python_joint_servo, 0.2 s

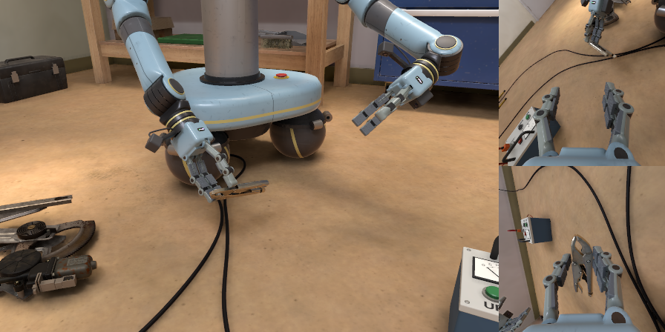R joints 3 9 77 64 -16 -167, 434 -270 147, 71 18 -68, -59 -37 -71, 39. L joints 40 -2 54 61 -80 35, 524 23 256, -2 -87 -48, -80 30 -52, 74. Torso joints 41. Camera 1051 -584 502, -78 47 -41, 53 85 -2
right.servo_j([0.053, 0.160, 1.340, 1.114, -0.271, -2.909])
right.gripper.move(0.039)
left.servo_j([0.694, -0.033, 0.935, 1.060, -1.394, 0.608])
left.gripper.move(0.074)
torso.move(0.041)

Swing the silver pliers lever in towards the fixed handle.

right.servo_j([-0.010, 0.232, 1.335, 1.060, -0.205, -2.756])
right.gripper.move(0.029)
left.servo_j([0.690, -0.005, 0.959, 1.089, -1.418, 0.612])
left.gripper.move(0.104)
